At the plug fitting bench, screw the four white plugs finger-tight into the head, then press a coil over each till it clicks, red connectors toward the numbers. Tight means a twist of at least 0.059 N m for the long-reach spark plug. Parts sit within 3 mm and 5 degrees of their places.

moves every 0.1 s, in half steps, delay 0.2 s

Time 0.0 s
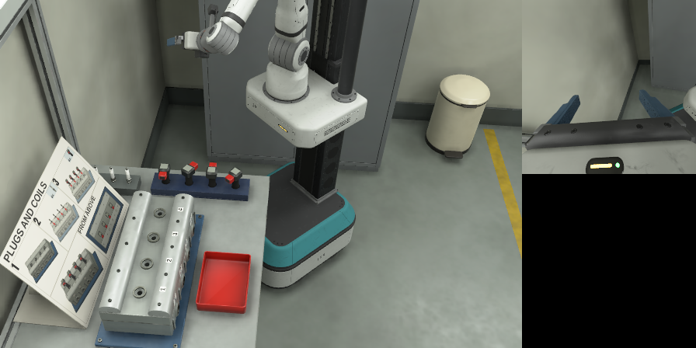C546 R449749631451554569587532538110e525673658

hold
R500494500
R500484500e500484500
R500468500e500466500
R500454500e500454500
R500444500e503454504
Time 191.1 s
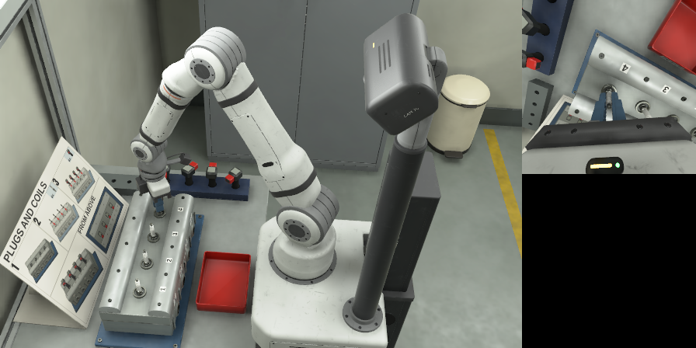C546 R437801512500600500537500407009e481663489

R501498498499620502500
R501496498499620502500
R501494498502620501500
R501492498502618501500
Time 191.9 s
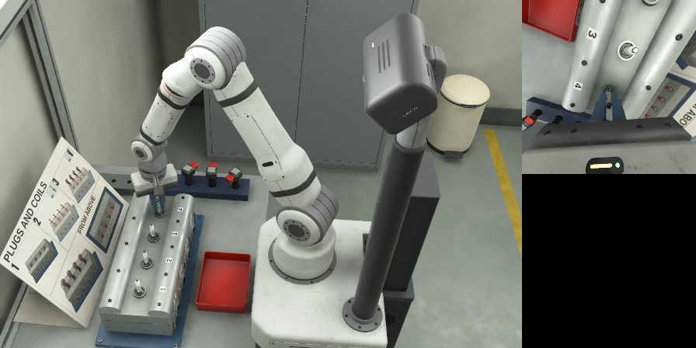C546 R437801512500600500402500482009e481663489

R499488497502620501500
R499488497502620501500
R499488497499620502500
R499488497499620502500
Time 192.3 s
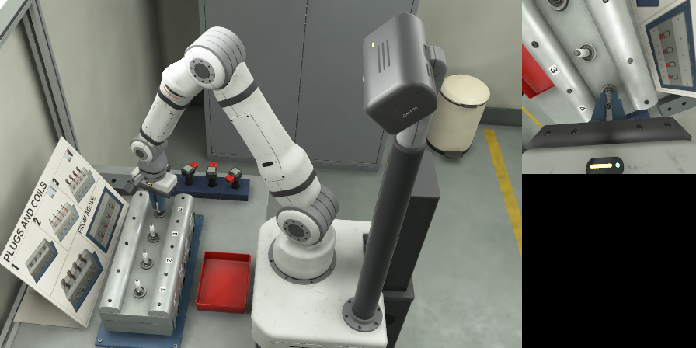C546 R437801512501600500415500553009e481663489

R498488499500620500500
R500490500500620500500
R500492500502612501500
R500492500502576501500
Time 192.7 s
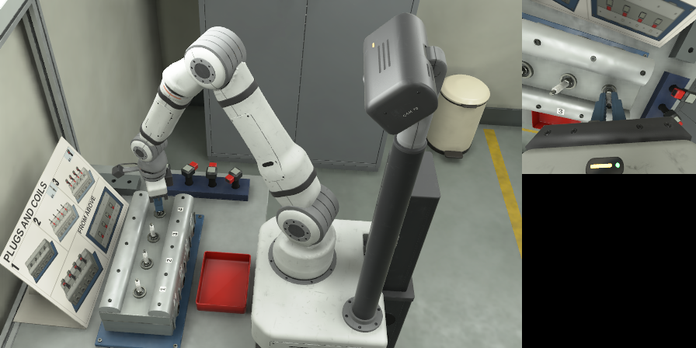C546 R437801512501600500481500598009e481663489

R501492498500532500500
hold
hold
R501494498500500500514
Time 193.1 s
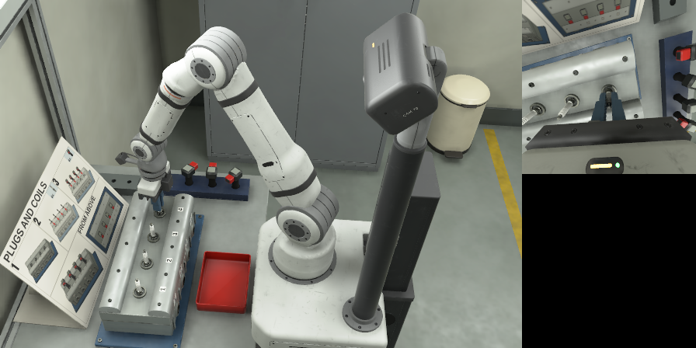C546 R437800512501600500525500597009e481663489

R501494498500500500511
hold
hold
hold
hold
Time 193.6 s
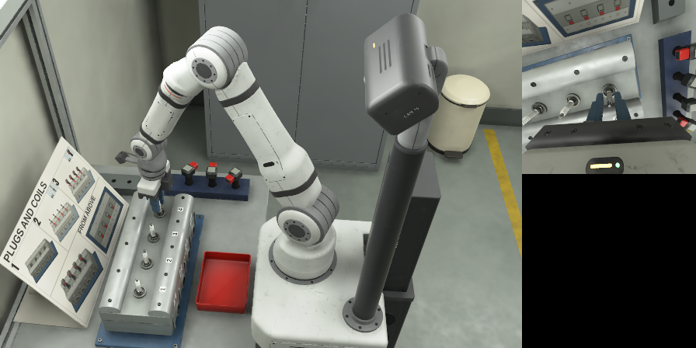C546 R437800512500600500525500597020e482663488

R500476500500500500524
R502450501
R506420505501496503500
R518410518504490504500
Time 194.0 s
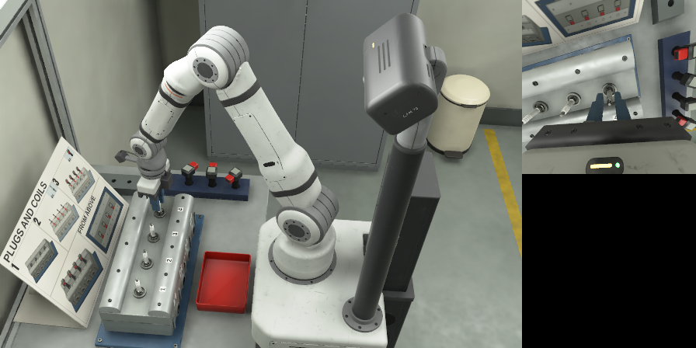C546 R437797512500600500525500597020e482662488

R545422549515476514500
R571448582527462522500
R588472602534450521500
R591486608538442514500
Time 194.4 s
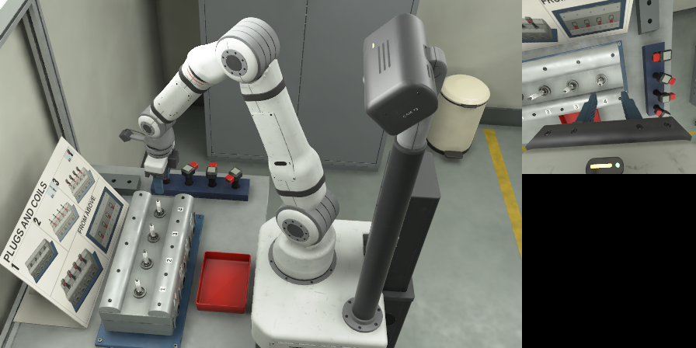C546 R443781518493600506514495599044e497654483

R592508606533438496500
R596528604527436482500
R598554591513438464500
R598572578503442453500
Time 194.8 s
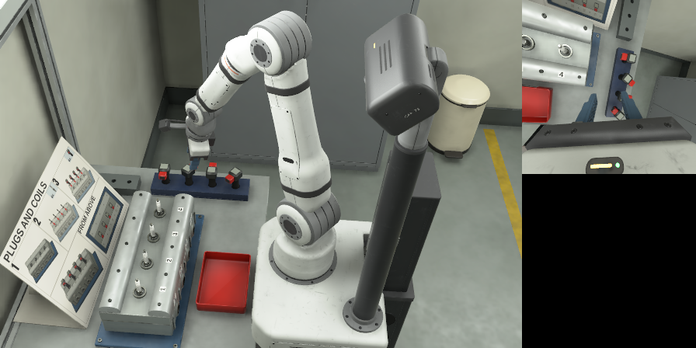C546 R461780539481596522475473593044e511650483

R592582562494450445500
R581584547487460449500
R558574531489474463500
R535558520493482479500
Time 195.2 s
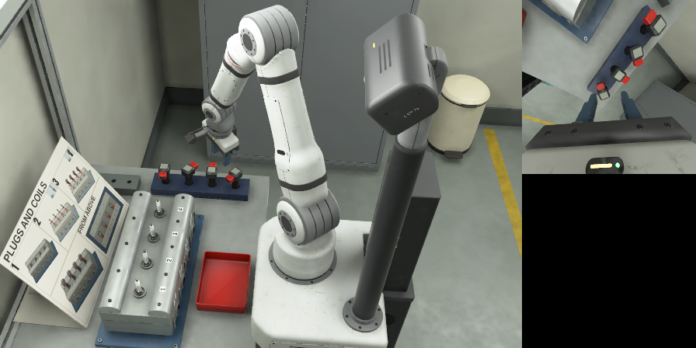C546 R480794553503598519436487576044e506656499

R517534511
R506514505500496496500
hold
hold
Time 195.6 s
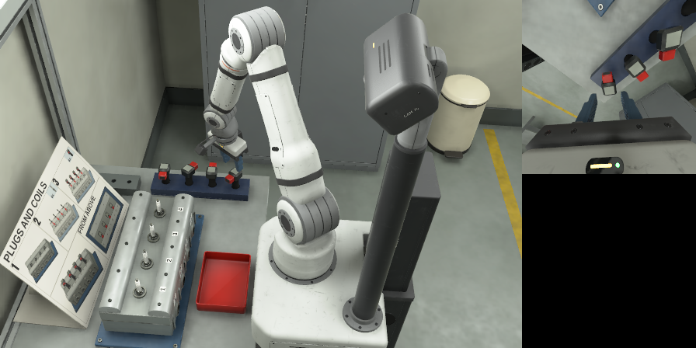C546 R486804557514598515427500568044e501664511

hold
R500502500
hold
hold
hold
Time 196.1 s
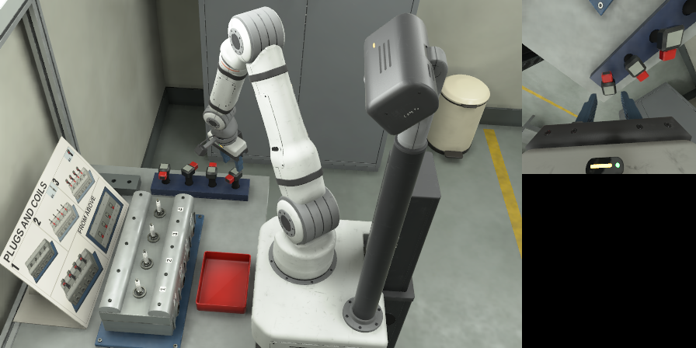C546 R486804557514598516427500568044e500664512

R500516500500494500500
R502534501500490500500
R504552504498490499500
R507556508500494500500
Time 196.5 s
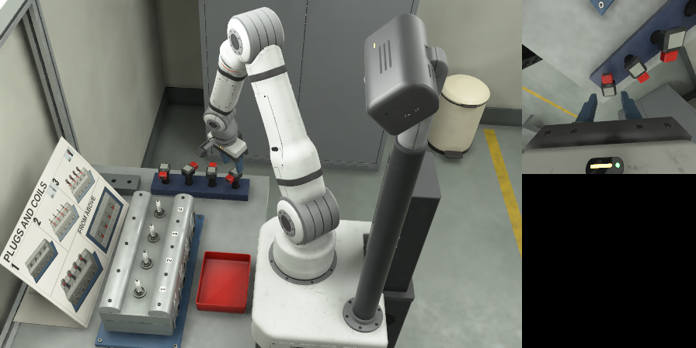C546 R486806557514598516425500566044e500665512

R507552508
R506540505
R503522504
hold
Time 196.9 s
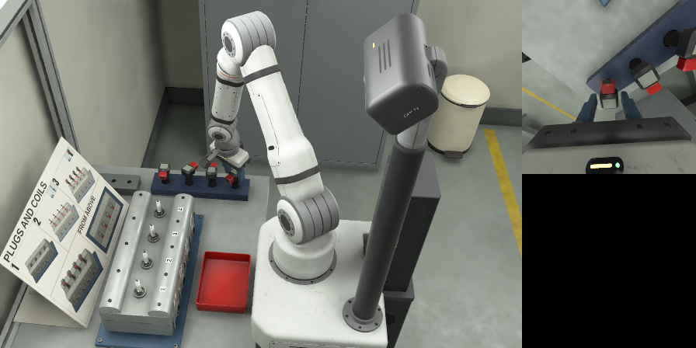C546 R488817558514598516423500563044e496671520

hold
R500498500500500500460
R500500500500500500460
R500500500500500500460
R500500500500500500460
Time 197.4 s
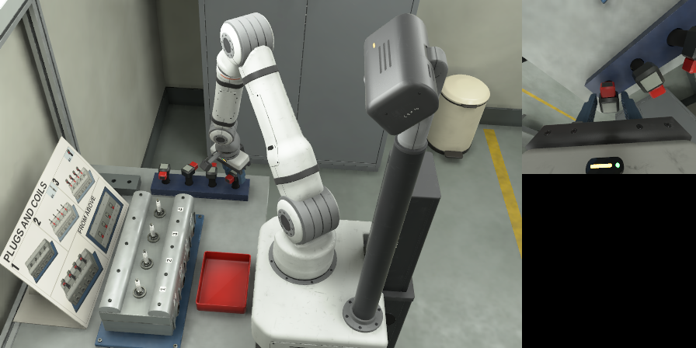C546 R488819558514598516423500564044e496673522

hold
hold
hold
hold
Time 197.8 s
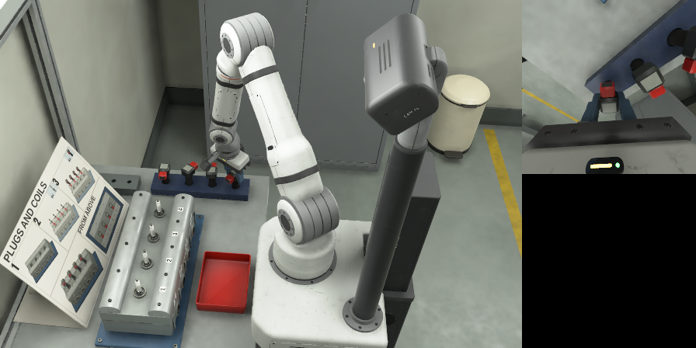C546 R488819558514598516423500564031e496674522

R500476500
R500452500
R499430497500496500500
R496422491499492502500
R474412471500480504500
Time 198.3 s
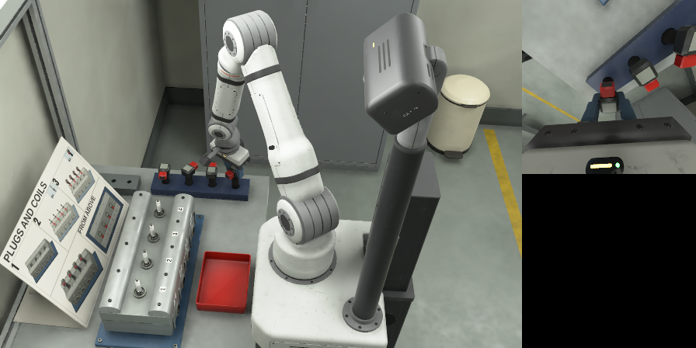C546 R488813559514598516423500563031e497670519

R452408449502466510500
R432410426505450516500
R424416415507440521500
R422424405509434522500
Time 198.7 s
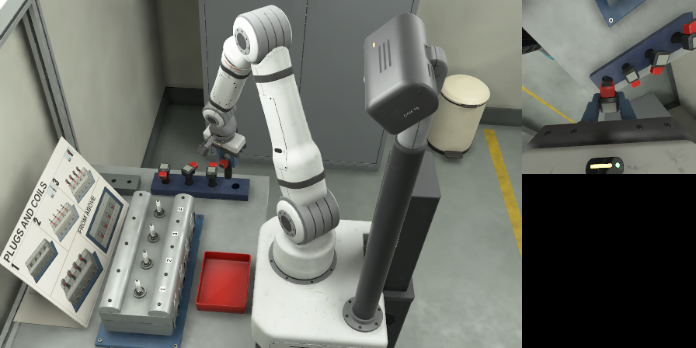C546 R481795552506598519413496549031e503659504

R422428396510428521500
R426436387510424512500
R432444381509422504500
R437454375508420497500
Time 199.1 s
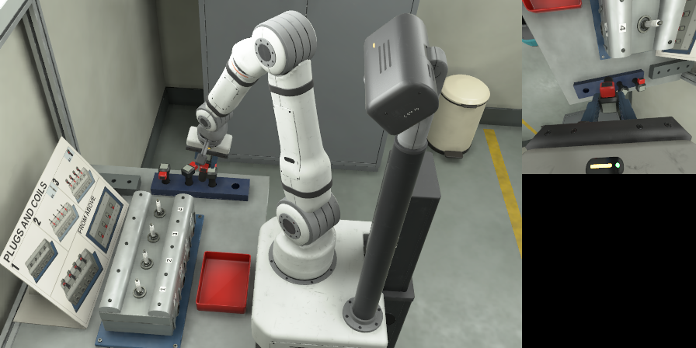C546 R466780532482596523402481504031e513649482

R440462370507418495500
R442470366508418493500
R445476363508420493500
R446482361505422489500
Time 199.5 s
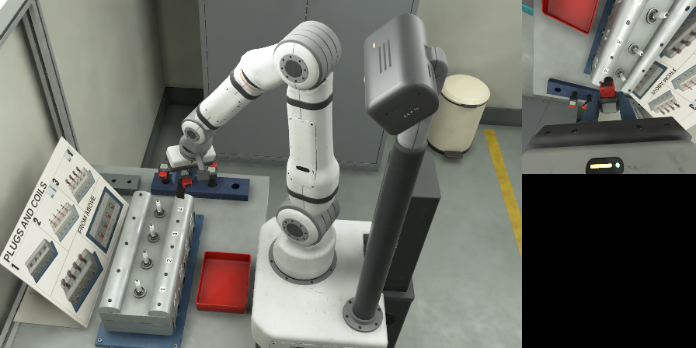C546 R454771507473595517415484450031e523646468

R449486361504424488500
R449492361502428487500
R452498362504434488500
R453502370505444489500
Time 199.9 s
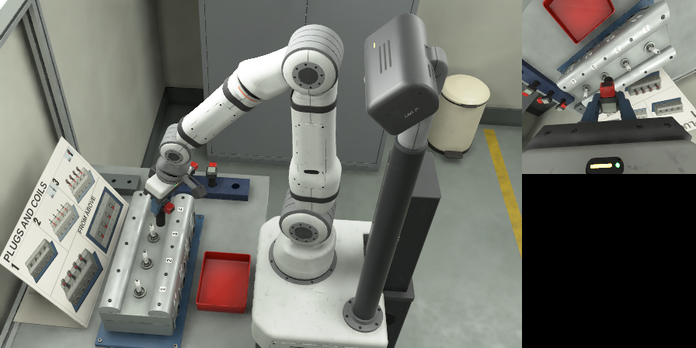C546 R444768480474596507451493413031e525646464

R455506379506452492500
R463510403504466496500
R474514431503478499500
R487512464500488500500
